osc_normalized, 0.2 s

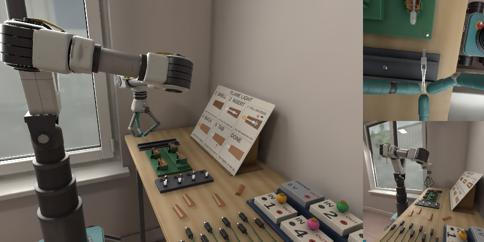R 371 120 34, 0 1 -100, -91 41 0, 9, tips 0 -12 168, 10 6 168, -8 5 167. Base. Camera 169 -924 492, 34 88 -33, 93 -36 0

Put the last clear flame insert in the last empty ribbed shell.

[0.048, -0.353, 0.003, 0.002, 0.000, -0.046, 0.90, 0.000, 0.000, 0.000, 0.000, 0.000, 0.000, 0.000, 0.000, 0.000, 0.000, -0.002, 0.000]
